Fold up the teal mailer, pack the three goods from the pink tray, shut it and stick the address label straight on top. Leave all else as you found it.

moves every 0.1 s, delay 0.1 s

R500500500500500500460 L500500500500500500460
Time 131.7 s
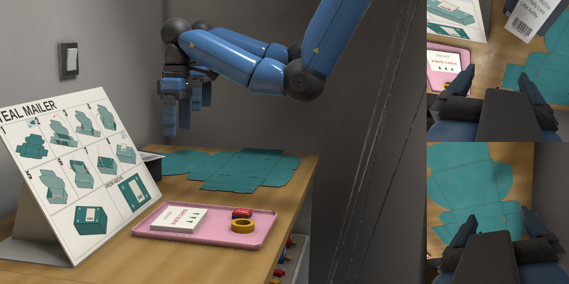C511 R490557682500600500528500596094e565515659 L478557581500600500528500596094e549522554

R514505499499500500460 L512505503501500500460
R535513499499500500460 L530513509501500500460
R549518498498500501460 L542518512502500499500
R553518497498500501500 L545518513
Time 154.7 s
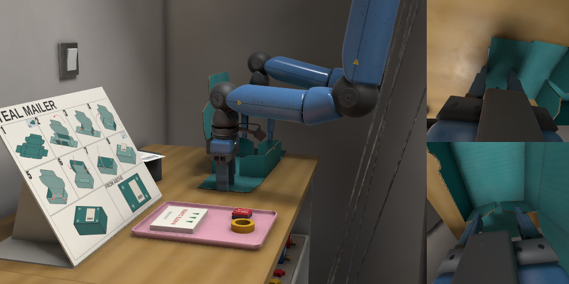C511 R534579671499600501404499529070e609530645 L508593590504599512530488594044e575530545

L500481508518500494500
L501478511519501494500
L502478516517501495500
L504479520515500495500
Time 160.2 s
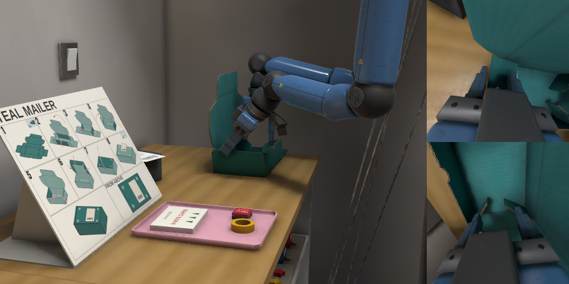C511 R535580671499600500404499529070e608530646 L509578626445580525533493594039e582530542

R495504502
hold
hold
L499503500
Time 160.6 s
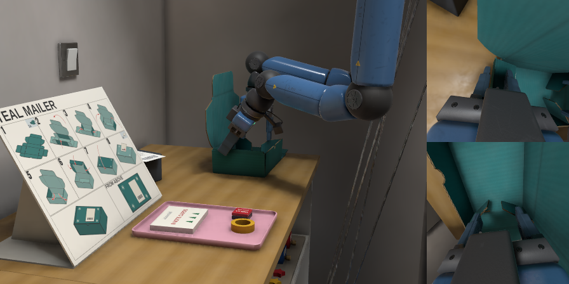C511 R533579672500600501404499529071e608530646 L507579626451582531534485593045e582530543

hold
hold
R500506500 L501502502504503496497
R500508500 L503502505508505493500
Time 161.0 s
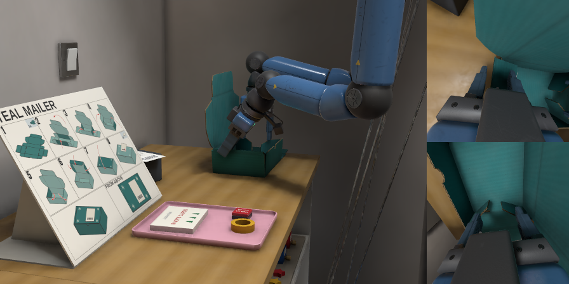C511 R533579672500600501404499529071e608530646 L508579627452582531535485593045e582530543

R500509500 L502502505510505493500
R501510500 L501503504509504495500
L501506505506503496500
L501508507503502496500
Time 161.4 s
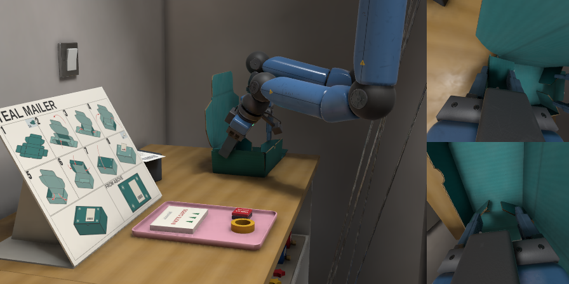C511 R533579672499600501404499529071e608530646 L509580628462580546539469587042e583530541

L501508507
L501508506499500500500
L500510504494498502500
L499511501490497504500
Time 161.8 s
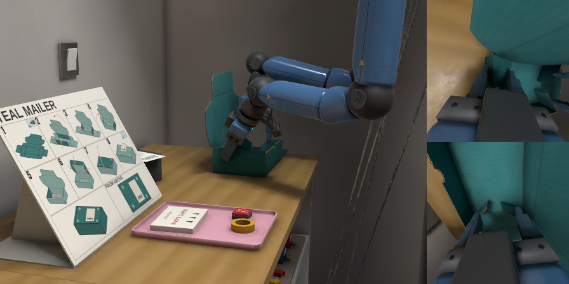C511 R533579672499600501404499529071e608530646 L510583630464581546539468587042e581530543

L498511498487496506500
L497511496486495507500
L497510494485495508500
L497510494485495508471
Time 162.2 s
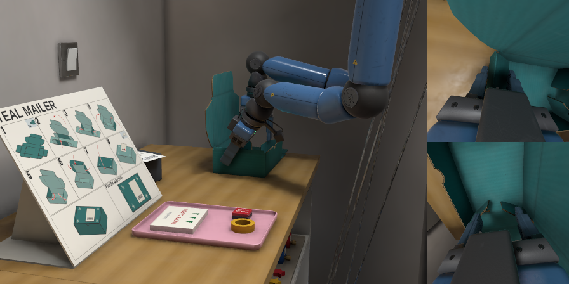C511 R533579672499600501404499529071e608530646 L509587629453584527535489593042e579530547

L497509495486495509500
L497508495486495509500
L498506496490496506500
L499503498494498503500
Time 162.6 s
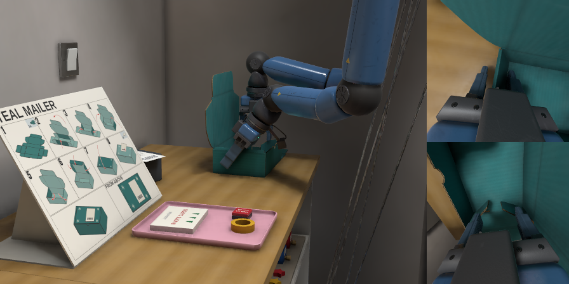C511 R533579672499600501404499529071e608530646 L509589628441580507528512595038e578529553

R501510501 L498501497
hold
hold
hold
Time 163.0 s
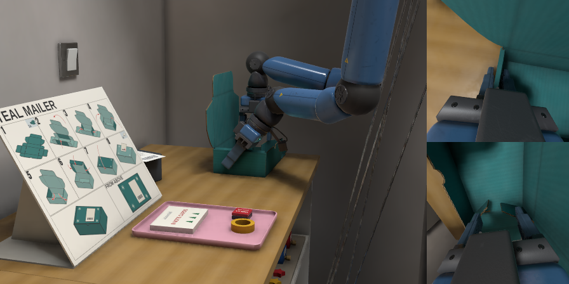C511 R533579672499600502404499529071e608530646 L509590626440580507528513595019e578529552

hold
hold
hold
hold
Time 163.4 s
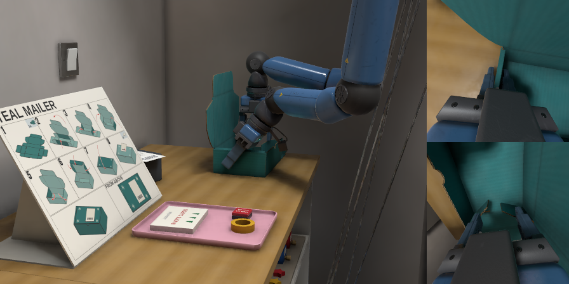C511 R533579672499600502404499529071e608530646 L509590626441580506528514595018e578529552

hold
hold
L497504502
L496508502
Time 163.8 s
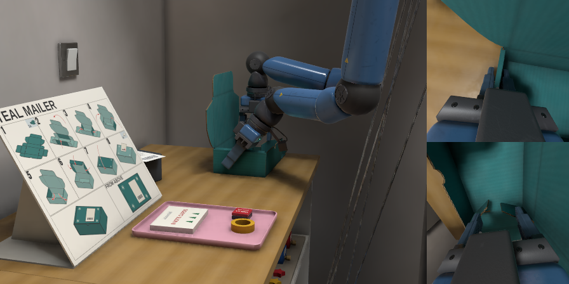C511 R533579672499600502404499529071e608530646 L509590626441580506528514595018e578529552

L495512501
L495516499
L495518498
L496519496496497501510
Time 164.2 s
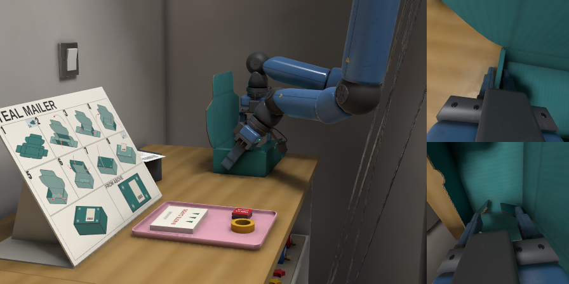C511 R533579672499600502404499529071e608530646 L508591626441580508529512595018e578529552

L496519495495497501505
L495519493493497502500
L495520493493496502500
L495518495495497503500
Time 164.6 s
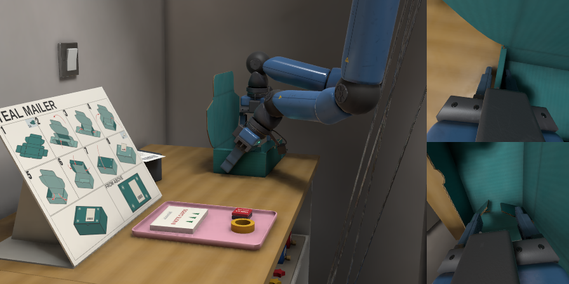C511 R533579672499600501404499529071e608530646 L509592626441581504528516595027e577529554

L494518494496497504500
hold
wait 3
L494518493495496504500
L494519493495496505500
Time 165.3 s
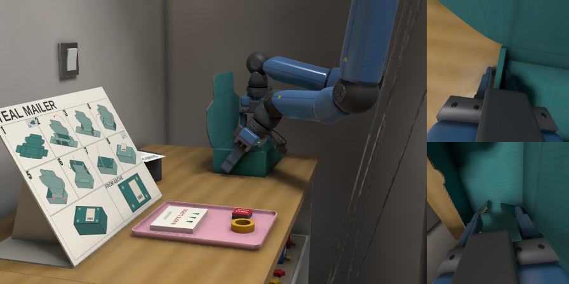C511 R533579672499600501404499529071e608530646 L509592626442581503528517594025e576529555

L494520493
L494521492
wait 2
L495511496497497504496
L496502500
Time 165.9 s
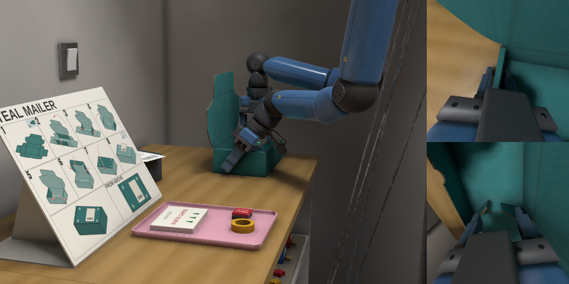C511 R533579672499600501404499529071e608530646 L509592626441581502528518594025e576529555

L496495503498497504500
L497492505499499503490
L498493505
L498497504498498503490
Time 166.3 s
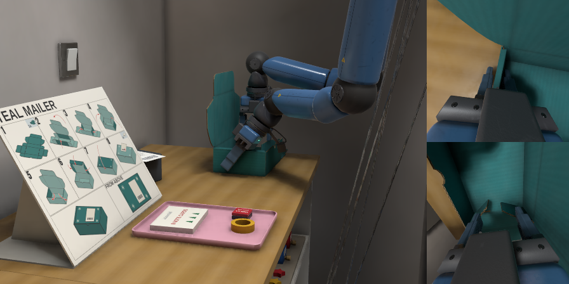C511 R533579672500600502404499529072e608530646 L508590626440580502527518595021e577529555

L497499503
hold
L497504502
L497508502
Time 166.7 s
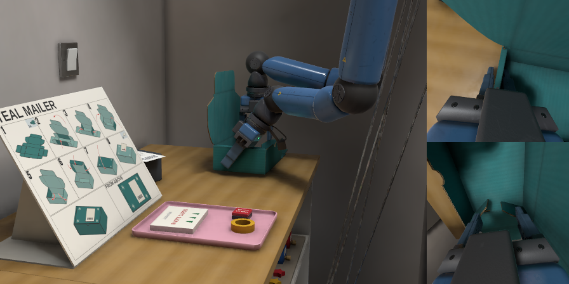C511 R533579673500600502404499529072e608530646 L508589626441580503527517595019e577529554

L497511500
L497512499
L497512498
L497514497494496503509
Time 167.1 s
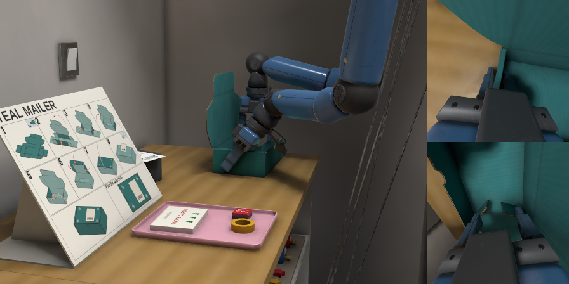C511 R533579672499600502404499529072e608530646 L508591626441581505529515595020e577529554

L497516496
L497518494
L497521493
L497525492
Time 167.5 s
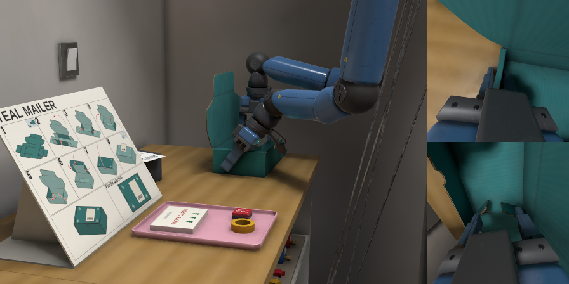C511 R533579672499600501404499529071e608530646 L508591626441581505529515595020e577529554

hold
hold
hold
hold
hold
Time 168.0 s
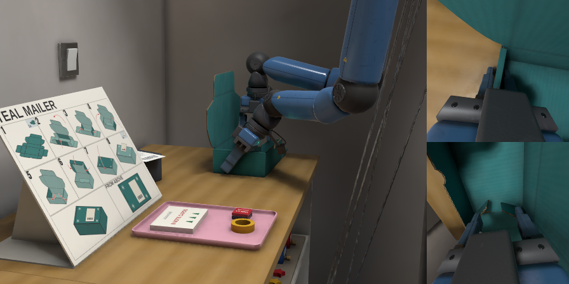C511 R533580672499600501404499529071e608530646 L508593626442581504528516595022e576529554

R501497501499500499471 L497514495498498503490
R502486503499502499500 L497508498500498502500
R506486510499516500500 L497505499500499502500
R512494516499531500500 L497502500
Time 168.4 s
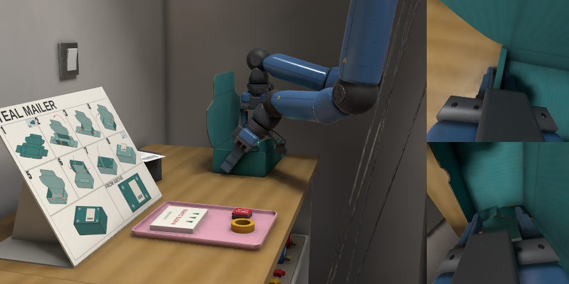C511 R535575674500600500408500539069e608530646 L508593626442582506528513595019e577529553

R512502518499538500500 L496500495
R507506516498539499500 L495498489
R503509514497538499500 L492498477497498503500
R500510512497538499500 L490500468497498503505
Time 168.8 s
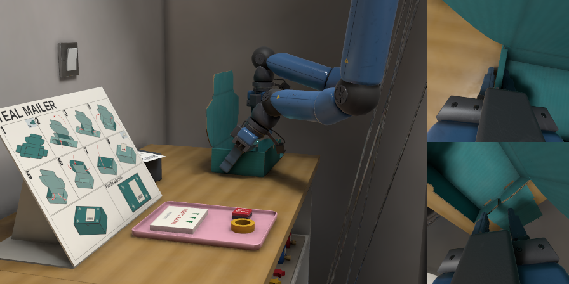C511 R539577681500600497444503583042e609530646 L507591622442581505527513596018e578530550

R499511510497539499500 L489501462497498503500
R498512510497539498500 L489502461
R498515510497538499500 L491503467497499502500
R498517509498536499500 L493504475497499502500
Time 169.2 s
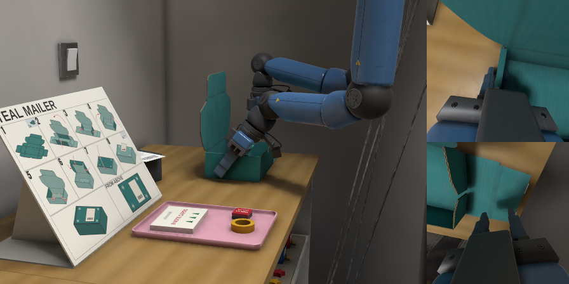C511 R538583685498600492500508600042e606530648 L502592607441581504524513596018e583530541

R499512506499523499500 L496507484
R499506503500508500500 L498509491
R499516501501505500500 L498509494
R499529501503508499500
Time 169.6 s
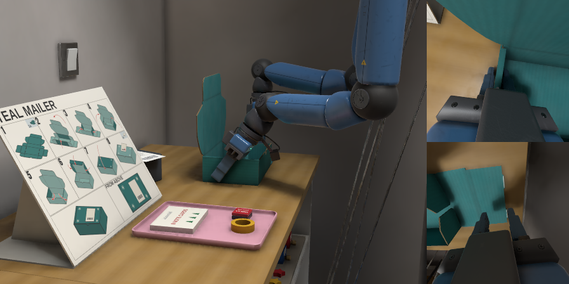C511 R537588687497600492523508597042e606530649 L502592604442582504524513596018e584530540

R499527501502506499500
R499518500
R499508500
R500506499500500500500 L499508495
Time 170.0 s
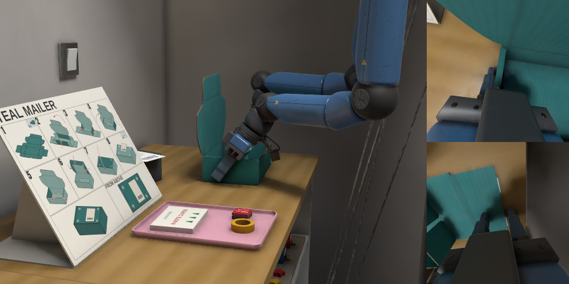C511 R537595688498600495528506596042e606530649 L502592604442582504524513596018e584530540

hold
hold
R492503503499497500500
R485501505499494500500
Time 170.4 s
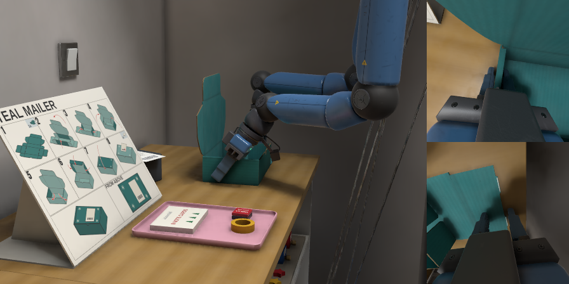C511 R537595688499600495527506596042e605530649 L502592604442582503524513596018e584530540

R484503504500495501500
R489504500
R492505495
R494504491
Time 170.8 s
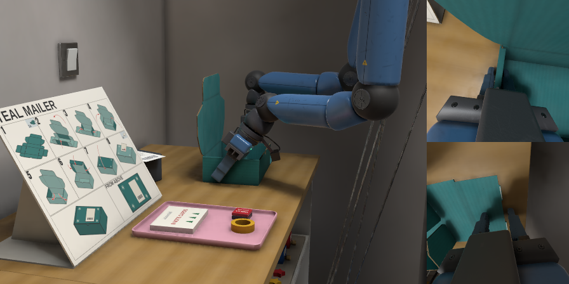C511 R533595688498600495523506597041e602529651 L502592604442582503524513596018e584530540

R496504492
R497504495499500500500
R498502497498500501500
R498499498496499501500
